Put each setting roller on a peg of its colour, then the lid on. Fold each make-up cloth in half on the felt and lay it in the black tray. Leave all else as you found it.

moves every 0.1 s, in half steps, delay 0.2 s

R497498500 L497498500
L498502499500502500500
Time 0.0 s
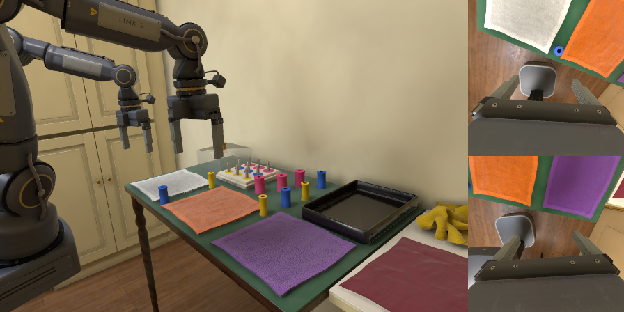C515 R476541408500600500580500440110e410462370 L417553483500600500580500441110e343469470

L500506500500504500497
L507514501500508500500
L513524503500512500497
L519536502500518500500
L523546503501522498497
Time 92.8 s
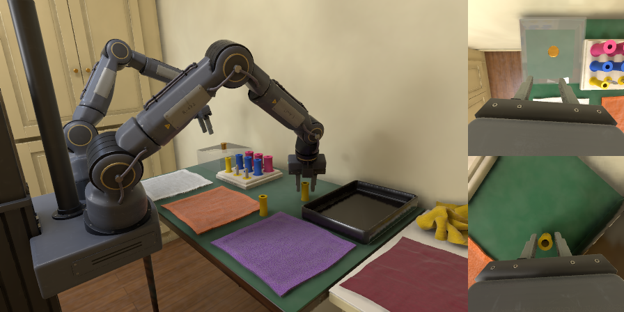C515 R553594475505594534599500484036e496492422 L467561581522597514553500415053e393474534

R498498499500500500497
hold
R498498499500500500497
hold
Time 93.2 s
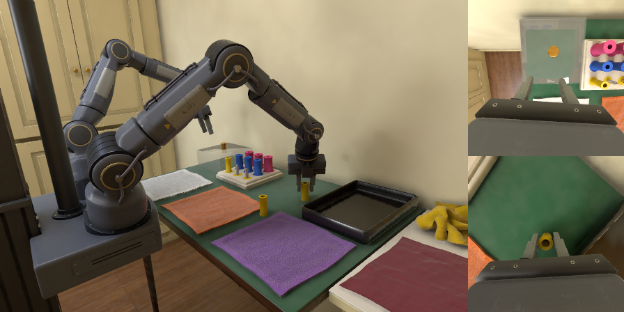C515 R553594475505594534599500484030e495492422 L467561581522597514553500415053e393474534

R498498499500500500497
hold
R497498500500500500497
hold
hold
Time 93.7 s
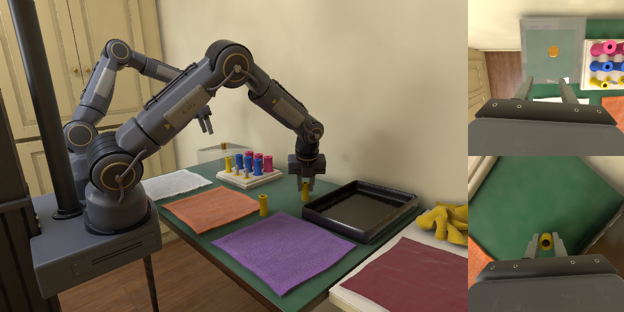C515 R553594475505594534599500484026e495492422 L467561581522597514553500415053e393474534

hold
R498492499
R498482499
R498466499
R498452499
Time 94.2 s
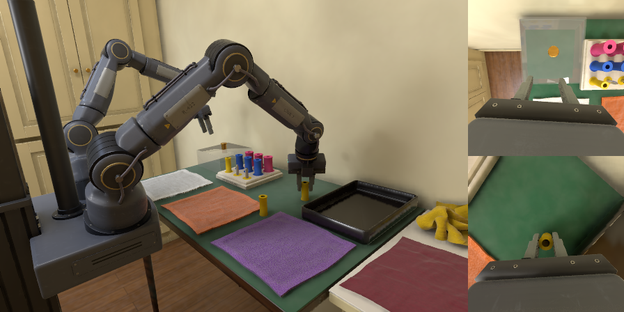C515 R552593475505594534599500484026e495492422 L467561581522597514553500415053e393474534

R498440499
R498434499
R497432500
R493434505
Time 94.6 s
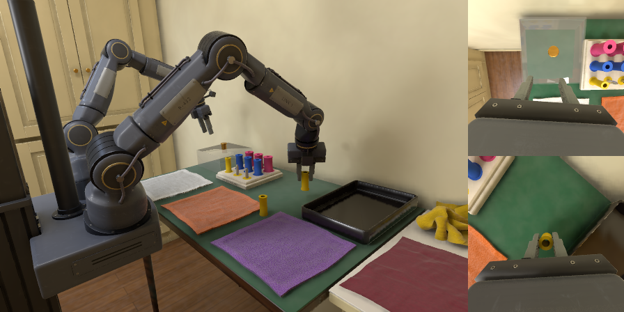C515 R552583475505594534599500484026e492488421 L467561581522597514553500415053e393474534

R481444518
R464456533
R448478546
R441490555
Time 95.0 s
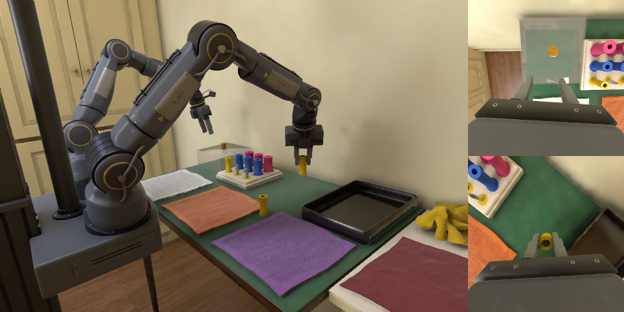C515 R549570479505594534599500484026e486481420 L467561581522597514553500415053e393474534

R436498561
R434498563
R433498562
R433500562
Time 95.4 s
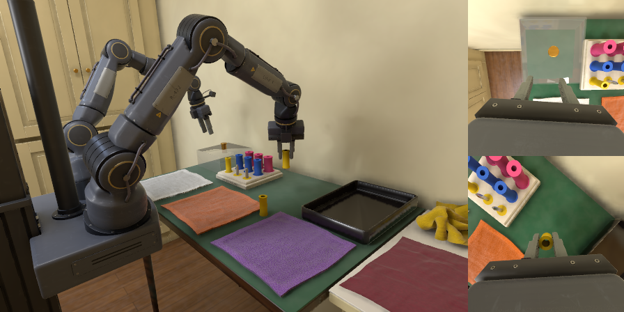C515 R538569489505594534599500484026e482478423 L467561581522597514553500415053e393474534

R434500563
R433500562
R434498560
R434498560e469494545
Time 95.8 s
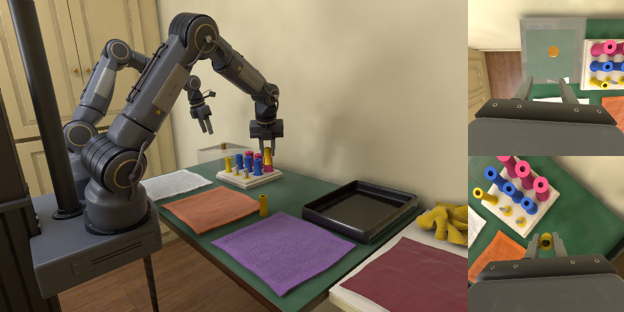C515 R524569503505594534599500484026e477476430 L467561581522597514553500415053e393474534

R434498563e468496546
R437498560e472500542
R441498555e476502537
R451498545e478502534
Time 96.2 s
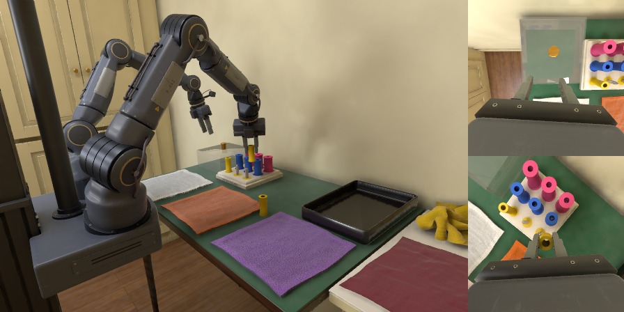C515 R510569516505594534599500484026e471474438 L467561581522597514553500415053e393474534

R461500536501500498500e483504528
R470504528e488506521
R478512518
R483520512
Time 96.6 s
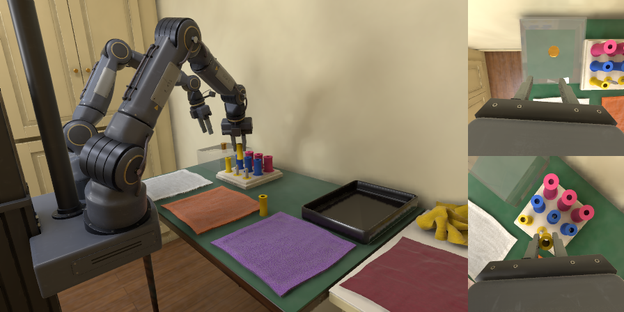C515 R501569525506594534599500484026e466475445 L467561581522597514553500415053e393474534

R491520505
R496516502
R498508499500500500500
hold
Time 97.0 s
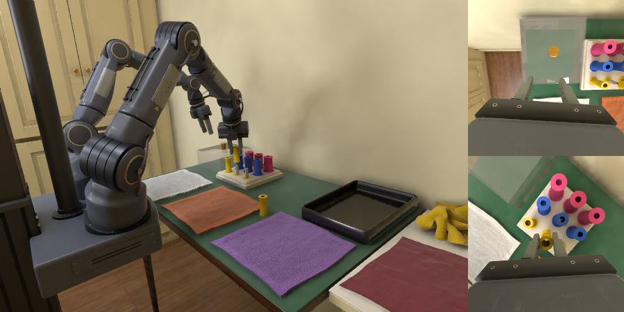C515 R498573528506594534599500484026e465476448 L467561581522597514553500415053e393474534

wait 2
R500500497
R501504498
R500508500
R498510499
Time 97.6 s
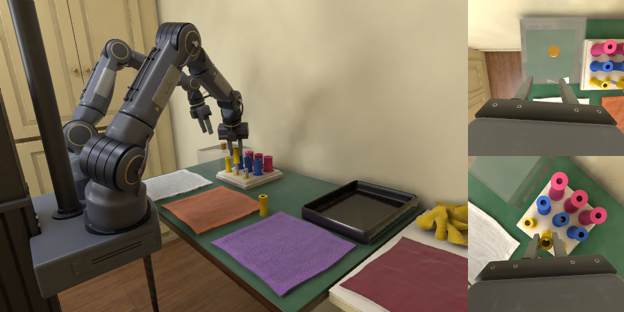C515 R498574528506594534599500484026e465477449 L467561581522597514553500415053e393474534

R500510497
R500510497
R500510497
R498510499
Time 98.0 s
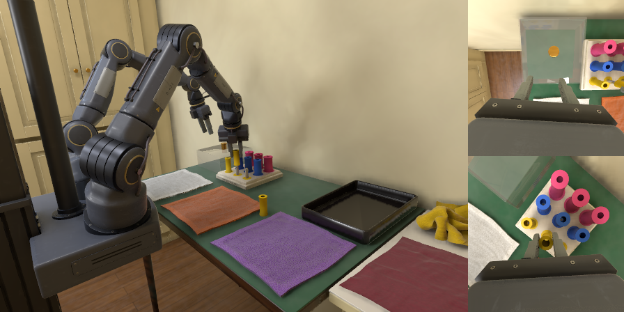C515 R498576528506594534599500484026e466477450 L467561581522597514553500415053e393474534

R500510497
R500510497
R500510497
R498510499
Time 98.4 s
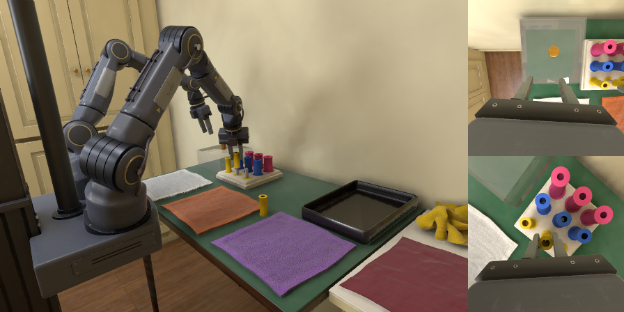C515 R498579528506594534599500484026e466478451 L467561581522597514553500415053e393474534

R498510499
R498510499
R500510497
R500508497
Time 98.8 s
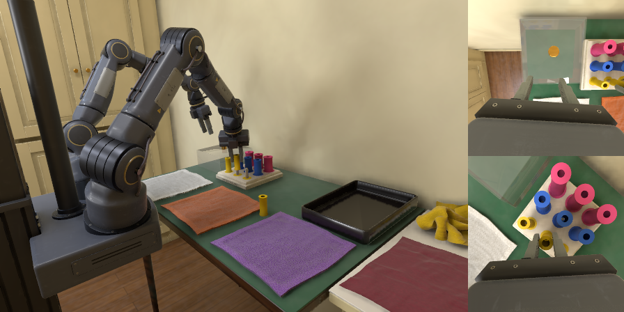C515 R498581528506594534599500484026e467479451 L467561581522597514553500415053e393474534

R498508499
R498510499
R498510499
R500510497
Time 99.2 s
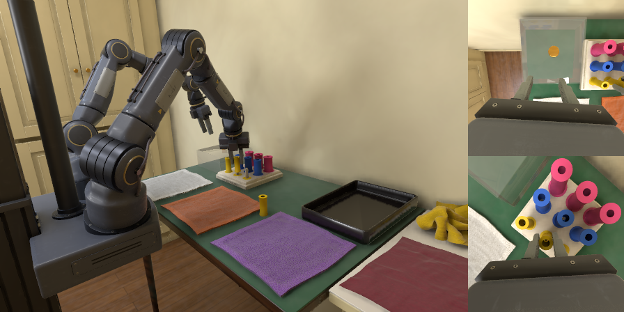C515 R498583528506594534599500484026e467480452 L467561581522597514553500415053e393474534

R500508497
R500506497
R498504499
R498504499
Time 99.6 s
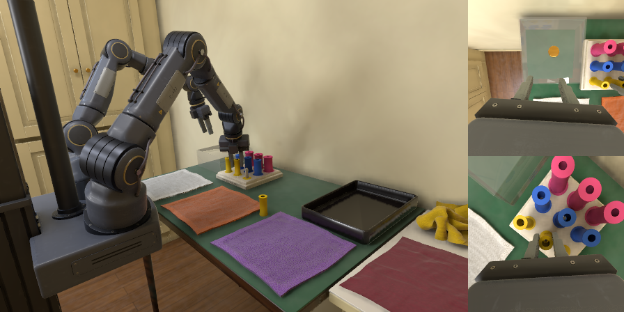C515 R498586528506594534599500484026e468481453 L467561581522597514553500415053e393474534

R498504499
R500498497
hold
hold
hold
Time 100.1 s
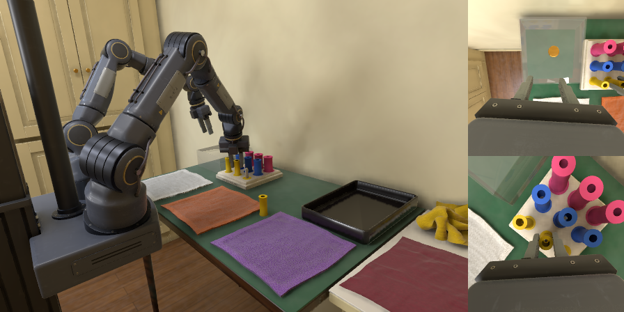C515 R498587528506594534599500484026e468482453 L467561581522597514553500415053e393474534

hold
hold
R498498499500500500510
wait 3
R500496497
R500490497
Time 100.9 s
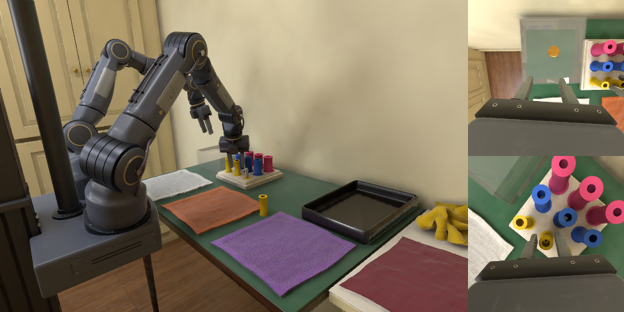C515 R498586528506594534599500484036e468482453 L467561581522597514553500415053e393474534

R500480497
R498464499
R500450497
R502446488
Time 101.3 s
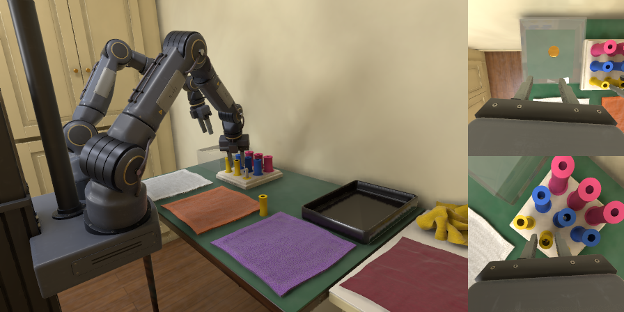C515 R498585528506594534599500484036e468481453 L467561581522597514553500415053e393474534

R504454475500500500503
R509472453
R514488434
R518498420
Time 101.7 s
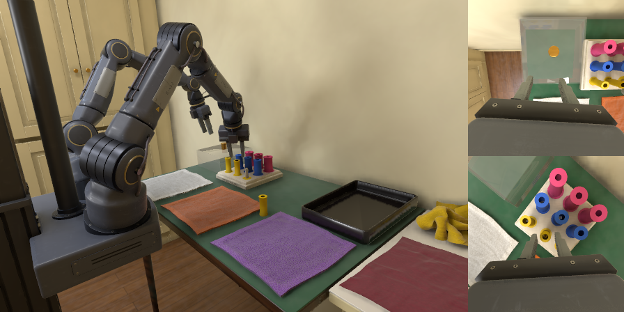C515 R499575526506594534599500484036e466476447 L467561581522597514553500415053e393474534

R521500409
R521502407
R520502408500500500503
R520502408
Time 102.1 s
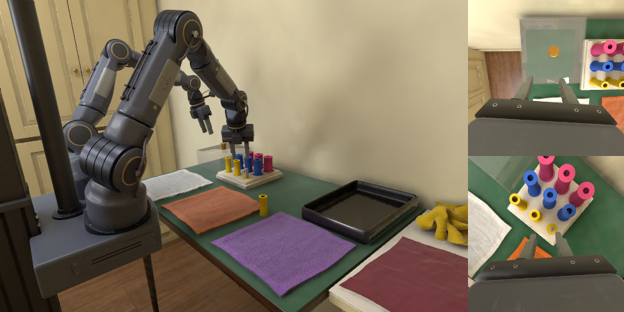C515 R502573510506594534599500484039e468472436 L467561581522597513553500415053e393474534

R519500405
R521500407
R521500404
R521502407
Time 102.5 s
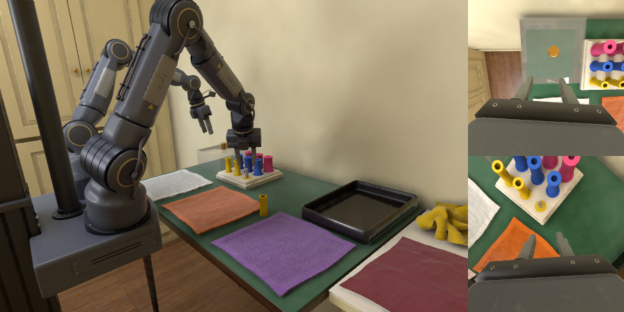C515 R507574491506594534599500484042e469469422 L467561581522597514553500415053e393474534

R520502408500500500504
R520502411
R518502417
R515508430
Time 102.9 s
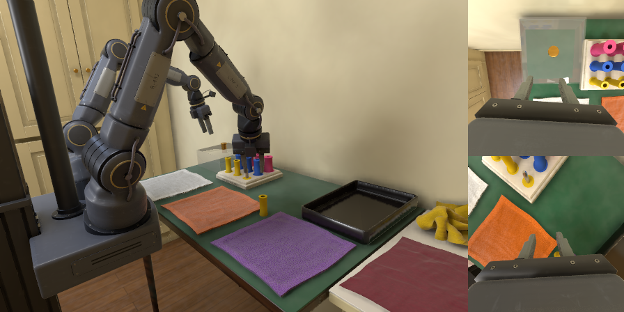C515 R511575472506594534599500484042e468467409 L467561581522597514553500415053e393474534

R508516448
R506530464
R505540478
R500548490
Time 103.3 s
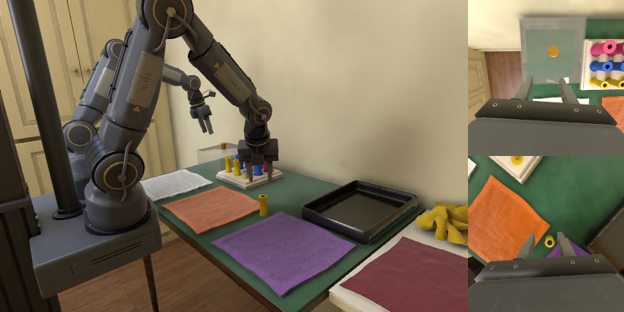C515 R515577457506594534599500485046e468467401 L467561581522597514553500415053e393474534

R499550494
R498550499
R498544499
R498532499
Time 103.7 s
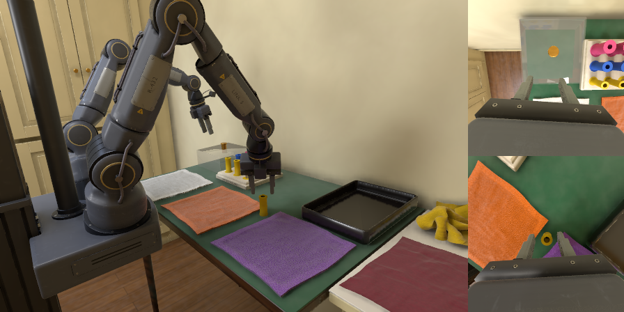C515 R515586454505594534599500485046e474471403 L467561581522597514553500415053e393474534

R498520499
hold
hold
R499498502500500500497
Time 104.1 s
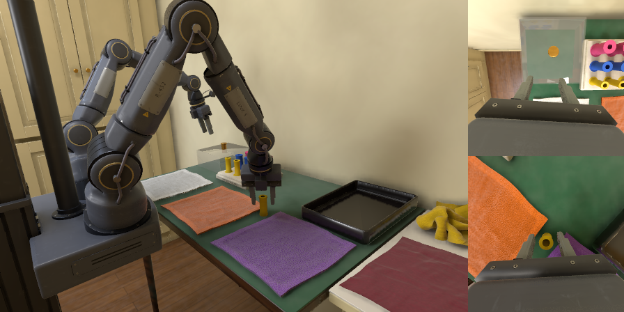C515 R516594454506594534599500485046e479474404 L467561581522597514553500415053e393474534

hold
hold
hold
hold
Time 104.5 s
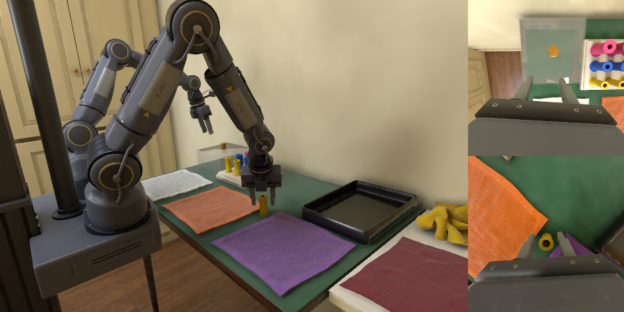C515 R516594454505594534599500485046e479474404 L467561581522597514553500415053e393474534

R498498499500500500497
hold
R498498499500500500497
hold
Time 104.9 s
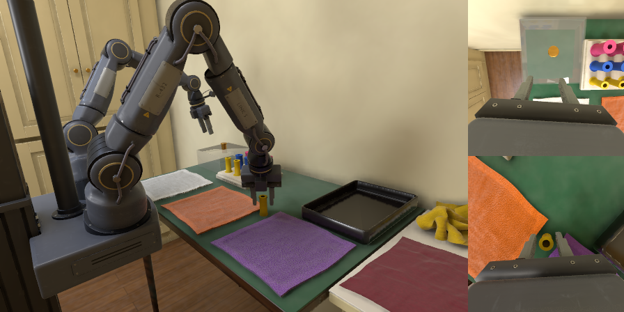C515 R516594454505594534599500485040e479474404 L467561581522597514553500415053e393474534

R498500499500500500497
hold
R498498499500500500497
hold
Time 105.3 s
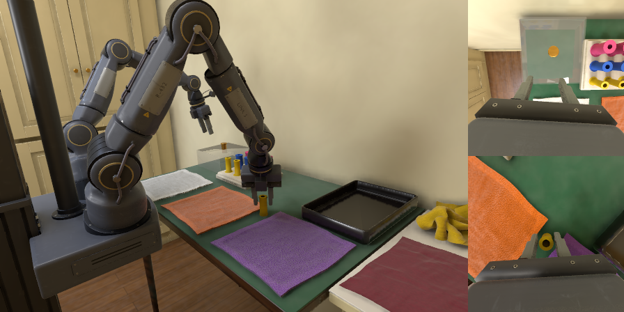C515 R516594454505594534599500485034e479474404 L467561581522597514553500415053e393474534

R498498499500500500497
hold
R498500499500500500497
hold
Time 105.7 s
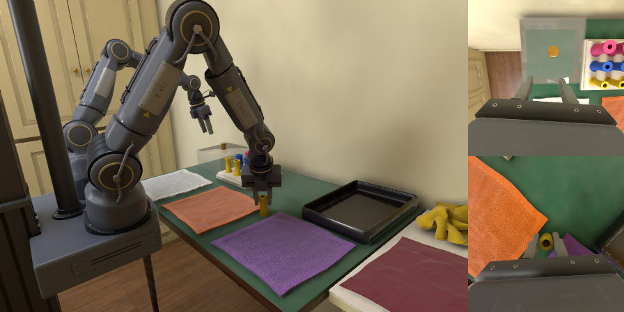C515 R516594454505594534599500485028e479474404 L467561581522597514553500415053e393474534

R498500499500500500497
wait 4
R498492499
R498482499
R499464502e475480503
R499448502
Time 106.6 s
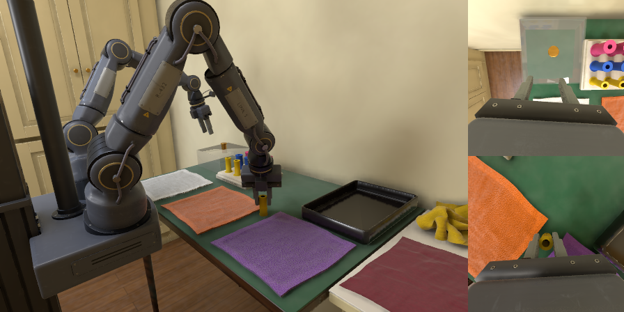C515 R516593454505594534599500485026e478474404 L467561581522597514553500415053e393474534

R499436502
R498430499
R498430503
R496432512
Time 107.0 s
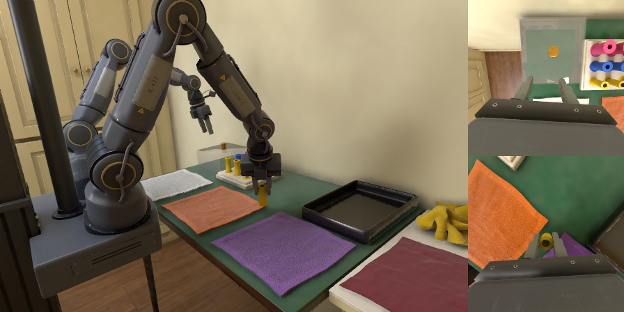C515 R516584454505594534599500484026e472469403 L467561581522597514553500415053e393474534

R493448535
R491466559
R489486578
R487494587
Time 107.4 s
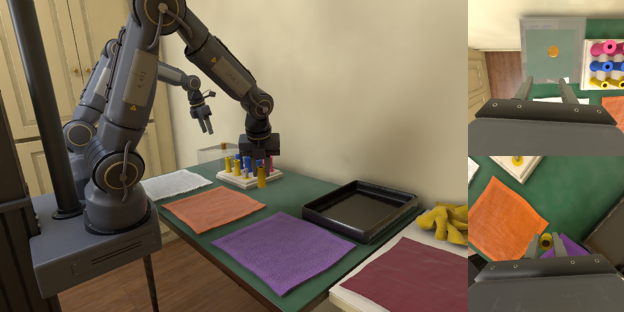C515 R515571458505594534599500484026e464465401 L467561581522597514553500415053e393474534

R486498591
R485498593
R485498593
R485498593
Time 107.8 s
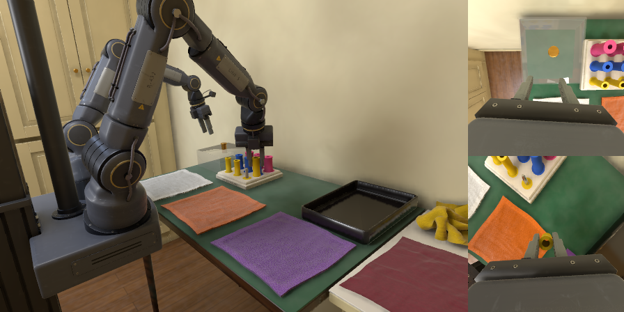C515 R512569478505594534599500484026e468467413 L467561581522597514553500415053e393474534

R486500591
R486500591
R487498584
R489498575
